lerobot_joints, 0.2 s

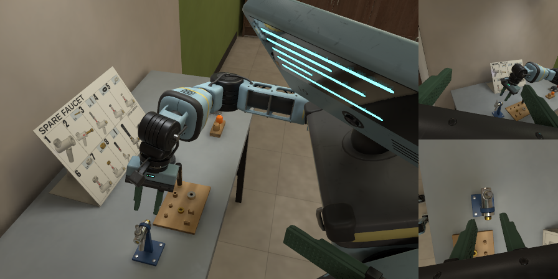R joints 110 21 -80 94 -97 85 -20, 524 -19 179, 18 22 -96, 98 3 19, 36. L joints 69 66 39 134 -72 85 18, 284 327 537, 80 -60 -7, -60 -79 -14, 110. Torso joints 452. Base. Camera 309 472 795, 10 -78 -62, -99 -14 1
{"right_j1.pos": 109.5, "right_j2.pos": 21.3, "right_j3.pos": -79.6, "right_j4.pos": 94.5, "right_j5.pos": -96.9, "right_j6.pos": 84.7, "right_j7.pos": -20.2, "right_grip.pos": 33, "left_j1.pos": 69.5, "left_j2.pos": 65.6, "left_j3.pos": 38.5, "left_j4.pos": 133.9, "left_j5.pos": -72.4, "left_j6.pos": 84.9, "left_j7.pos": 18.3, "left_grip.pos": 100, "t1.pos": 452.1, "forward.pos": 0.0, "left.pos": 0.0, "turn_left.pos": 0.0}

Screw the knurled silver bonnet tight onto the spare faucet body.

{"right_j1.pos": 108.5, "right_j2.pos": 27.7, "right_j3.pos": -82.2, "right_j4.pos": 99.8, "right_j5.pos": -95.3, "right_j6.pos": 84.9, "right_j7.pos": -40.1, "right_grip.pos": 33, "left_j1.pos": 69.2, "left_j2.pos": 65.3, "left_j3.pos": 38.7, "left_j4.pos": 134.1, "left_j5.pos": -72.5, "left_j6.pos": 85.1, "left_j7.pos": 18.2, "left_grip.pos": 100, "t1.pos": 453.2, "forward.pos": 0.0, "left.pos": -0.1, "turn_left.pos": 0.0}
